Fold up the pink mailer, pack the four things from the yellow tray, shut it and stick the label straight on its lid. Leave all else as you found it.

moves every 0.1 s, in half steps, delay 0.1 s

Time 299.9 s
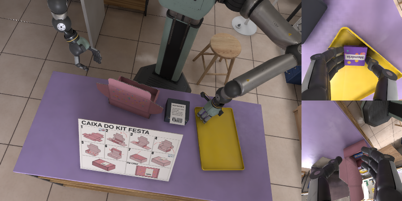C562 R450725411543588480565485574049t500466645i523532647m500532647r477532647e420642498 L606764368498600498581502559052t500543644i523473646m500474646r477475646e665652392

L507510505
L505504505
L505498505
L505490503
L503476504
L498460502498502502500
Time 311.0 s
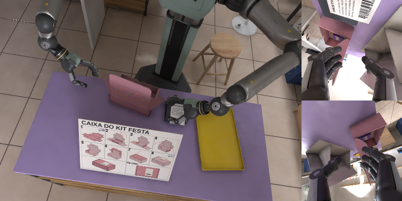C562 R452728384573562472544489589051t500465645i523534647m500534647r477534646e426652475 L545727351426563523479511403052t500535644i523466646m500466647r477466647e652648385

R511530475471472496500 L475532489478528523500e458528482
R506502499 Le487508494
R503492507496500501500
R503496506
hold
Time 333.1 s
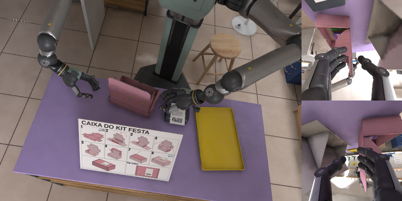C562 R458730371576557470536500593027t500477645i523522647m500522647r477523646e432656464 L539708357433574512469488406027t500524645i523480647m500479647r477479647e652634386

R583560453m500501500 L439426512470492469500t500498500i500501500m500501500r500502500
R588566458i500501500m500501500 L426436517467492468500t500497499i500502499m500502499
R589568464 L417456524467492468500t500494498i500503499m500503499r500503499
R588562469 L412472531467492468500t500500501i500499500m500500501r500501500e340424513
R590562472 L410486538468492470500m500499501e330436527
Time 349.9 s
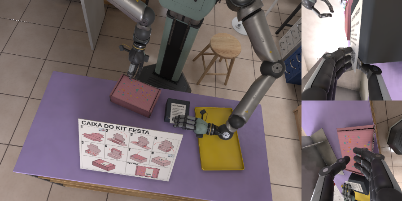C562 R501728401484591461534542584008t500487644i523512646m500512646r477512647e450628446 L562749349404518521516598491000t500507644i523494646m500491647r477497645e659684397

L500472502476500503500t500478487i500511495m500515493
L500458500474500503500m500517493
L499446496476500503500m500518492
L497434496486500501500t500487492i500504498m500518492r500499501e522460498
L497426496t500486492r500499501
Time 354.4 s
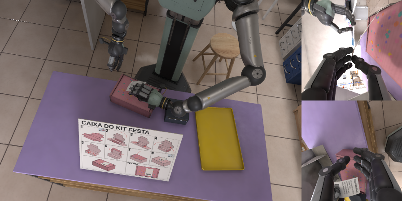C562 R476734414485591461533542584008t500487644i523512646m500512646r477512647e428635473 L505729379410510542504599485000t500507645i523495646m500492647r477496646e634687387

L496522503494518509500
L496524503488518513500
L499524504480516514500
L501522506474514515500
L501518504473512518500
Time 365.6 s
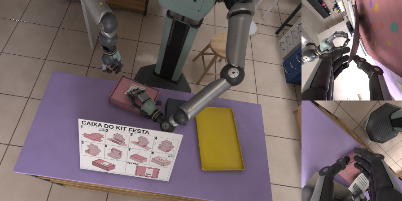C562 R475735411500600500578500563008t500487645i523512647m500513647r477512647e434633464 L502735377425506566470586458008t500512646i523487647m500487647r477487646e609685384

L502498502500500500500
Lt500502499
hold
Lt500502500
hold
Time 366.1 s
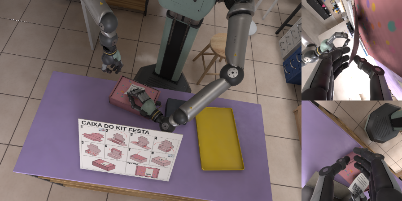C562 R475735411500600500578500563008t500487645i523512647m500513647r477512647e434633464 L502735377425506566470585458009t500514645i523487647m500487647r477487646e609685384

R520500496
R546502487e529496460
R563502479
R569502478
R569504478
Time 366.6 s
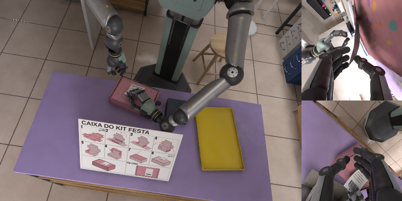C562 R485735407500600500578500563008t500487645i523512647m500513647r477512647e440633455 L502735377425506566470585458010t500515645i523487647m500487647r477487646e609685384

R567504479
R565506477
R565510477
R560520474
R548532474500502500500
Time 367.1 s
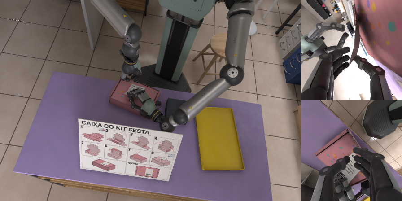C562 R502738400500600500578500563008t500487645i523512647m500513647r477512647e452636443 L503735377425506566470585458011t500515645i523487647m500487647r477487646e609685384

R533536481
R513530491e521512484
R500520498e505510495 L501498506
R498514502e502512498 L502498510
R499512504 L502498512t500500501
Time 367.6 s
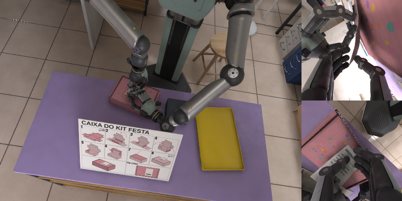C562 R508746396500600501578500562008t500487645i523512647m500513647r477512647e457641438 L503735377425506566470585458011t500515645i523487647m500487647r477487646e610685384

R500510502 L502498510
R500510502 L503498507
R500512502
R500516502t500499501
R500518502
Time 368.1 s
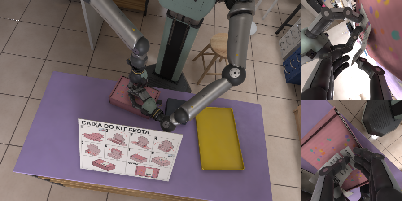C562 R508747397500600500578500563008t500487644i523512647m500512647r477512646e457641438 L503735379425506566470585458010t500515646i523487647m500487647r477487646e611685384

R500520502 Lt500500499
Rm500499500
hold
Ri500499500
Rt500502499i500498499m500498499r500498499
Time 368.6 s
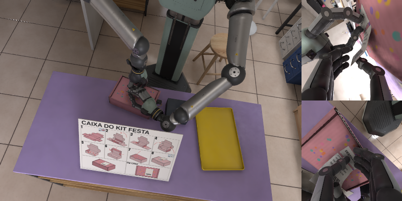C562 R508747397500600499578500563008t500487644i523512647m500513646r477512646e457642438 L503735379425506566470585458011t500515645i523487647m500487647r477487646e610685384

Rt500504499i500497499m500497499r500497499
hold
Rt500505499i500497499m500497500r500497500 L502498498
Rr500497500
Rm500498500
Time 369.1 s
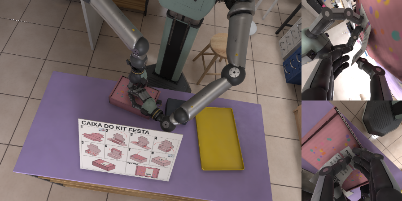C562 R508748396500600499578500563002t500490642i523509645m500510645r477510645e457642438 L503735378425506566470585458011t500515645i523487647m500487647r477487646e610685384

L500500500
Rt500500501i500501501r500500501 Lt500499500
Rt500498501i500502501m500501501r500501501 L500500500
Rt500497502m500502501r500502501 L500498498
Rt500496502i500503501 L501498494500498500500t500499500
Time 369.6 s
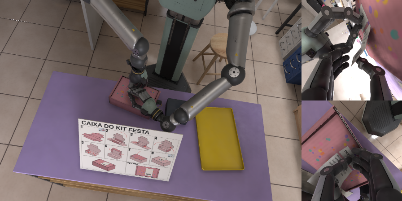C562 R508748397501600500578500563000t500492642i523508645m500509645r477509645e457642438 L503735378425506566470585458011t500515645i523487647m500487647r477487646e610685384

L500498492500496500500
Rt500495502 L500498490500494500500
Rm500502502r500502502 L499494486500494500500t500498499
L498492480498494500500t500497499
Rt500497502 L498494478498492500500t500496498
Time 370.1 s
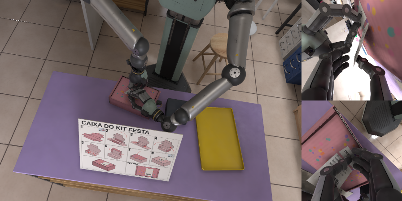C562 R508748396500600500578500563000t500492642i523508645m500509645r477509645e457642438 L503736376423506563471586457012t500517646i523487647m500487647r477487646e611685384

Ri500502501 L497494476498492500500
Rm500502501r500502501 L497490476498492502500t500495498
L498488478498492502500
hold
hold
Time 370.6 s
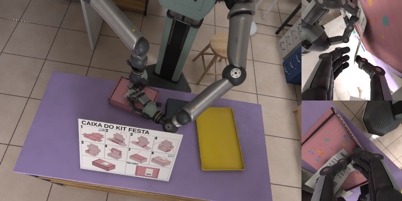C562 R508748396500600499578500563000t500491642i523510646m500509646r477508645e457642438 L503735372419506559474586455012t500516645i523487647m500487647r477487646e612686384

Rm500501501 Lt500495498
Rt500497502 L499494494
L499494496
Rr500503501 L498494502500502500500
L500496508500504500500t500497499
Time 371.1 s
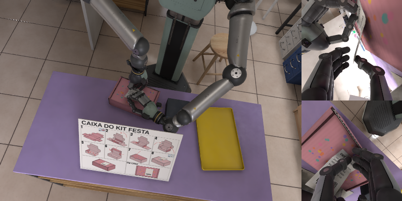C562 R508748396500600499578500563000t500491642i523510646m500509646r477508645e457642438 L503735371419506558474585455009t500513644i523487647m500487647r477487646e612686384

R498516509m500502501 L501502516500506500500t500501501
L501502514500506500500t500503501
hold
L499500504
hold
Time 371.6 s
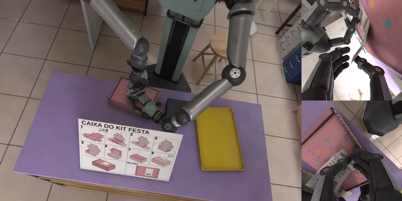C562 R508748396500600499578500562000t500491642i523509645m500509645r477509645e458642438 L503735373421506561473586456010t500514645i523487647m500487647r477487646e611686384

hold
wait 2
L498498502
hold
L498498502
hold
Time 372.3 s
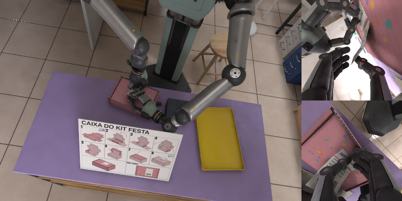C562 R508748396500600499578500562000t500491642i523509645m500509645r477509645e458642438 L503735374421506561473586456010t500515645i523487647m500487647r477487646e611686384

hold
R497506507
R497496507
R498486509
R500474508r500501501
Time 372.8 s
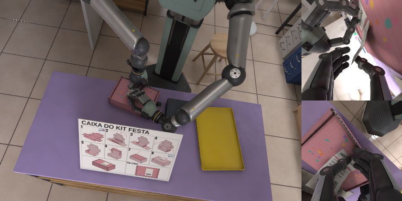C562 R508748396500600500578500563002t500490643i523510646m500510646r477510645e457642438 L503735374421506561473586456010t500515645i523487647m500487647r477487646e611686384

R502464508t500497501i500502500m500502500r500501501
R504462509
R503474506t500498501
hold
hold
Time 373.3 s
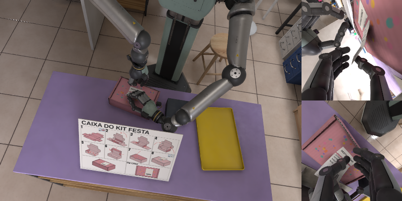C562 R508740398500600500578500563008t500487645i523512646m500512646r477512647e456637440 L503735374421506561473586456010t500515645i523487647m500487647r477487646e612685384

hold
R501508496491464506500
R502518489482430512500e518488490
R505522493471428520500
R503522504464442523500
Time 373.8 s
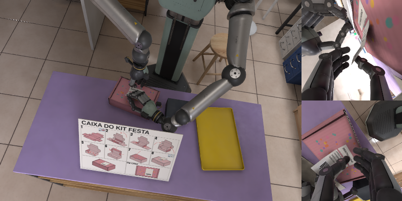C562 R508742396497600494559507580008t500486645i523512646m500512646r477512647e458636439 L502735374421506561473586456010t500515645i523487647m500487647r477487646e612685384

R503520507471466516500
R501520506485488505500
R498518502
R500516502
Ri500501501m500501501 L500496502
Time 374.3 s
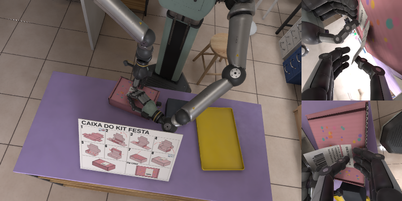C562 R508747396490596473533529590007t500486645i523511646m500511646r477511646e459637438 L503735374421506561473586456010t500515645i523487647m500487647r477487646e611685384

Ri500502502r500503501 L500492502
Rm500503503r500504502 L500488500
Ri500504503m500504503r500505502 L500488500
Rm500505503 L500488502
Ri500505503m500506503r500506503 L501488504
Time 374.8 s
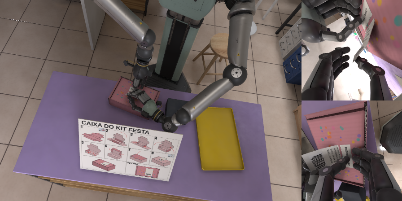C562 R509747396490596473533529590005t500486645i523509645m500509645r477509645e459637438 L503733374421506561473586456010t500515645i523487647m500487647r477487646e612685384

L501488504
Ri500506503m500507503r500506503 L500492502
Ri500506503r500507503 L500494502
Ri500506503m500507503
Ri500507503m500507503
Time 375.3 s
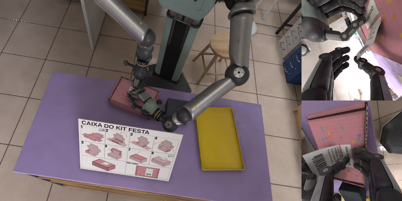C562 R509747396490596473533529590006t500486645i523510646m500510646r477510646e459637438 L503731374421506561473586456010t500515645i523487647m500487647r477487646e614683383

Rm500508503r500507503
Rr500508503
R500512502496500501500 L500500502511500494500
R500512502492500502500i500507504m500508503 L500500502522500486500
R501512504493502503500 L500500502527500482500
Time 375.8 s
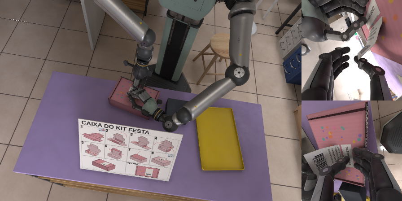C562 R509747396489595471533530589007t500486645i523511646m500511646r477511646e459637438 L503731375421506561474587459010t500515645i523487647m500487647r477487646e614684383

R501512504493502503500i500507503m500508502 L500500500527500482500
R501512504492500502500m500508502 L501504504520502486500
R501512504492500502500r500508502 L499506506511502492500
R501512504492500502500 L499510506505500495500
L501510506
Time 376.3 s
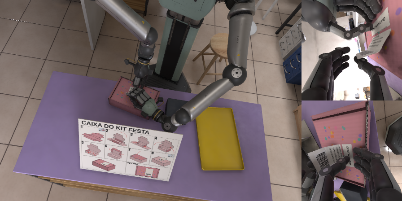C562 R509747396486592464532538587009t500486645i523512647m500512647r477512647e461637437 L503732375423504563486596477010t500515645i523487647m500487647r477487646e612685384

R500512502498500500500r500507502 L503508507
L503506506
hold
L500500502
hold
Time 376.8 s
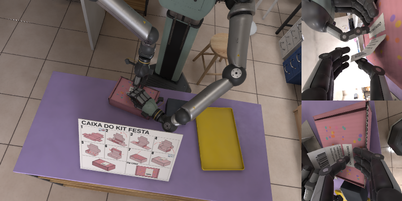C562 R509747396485591462532541586009t500486645i523512647m500513647r477512647e461637436 L503734376422504563488597478010t500515645i523487647m500487647r477487646e612686384

hold
L498500500487500505500
Rm500506503 L498502498473502507500
Ri500507502r500506502 L500502498469502508500
L500502498469500510500
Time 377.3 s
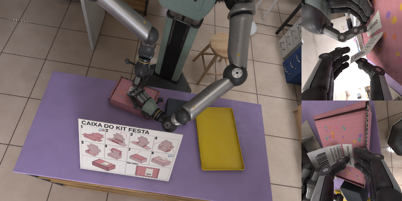C562 R509747396485591462532541586009t500486645i523512647m500513647r477512647e461637436 L503734376423508563485594469010t500515645i523487647m500487647r477487646e613684384

L500504500469500510500
L500506500469500510500
L500504500471500510500
L500504500477500509500
L498500500489500504500
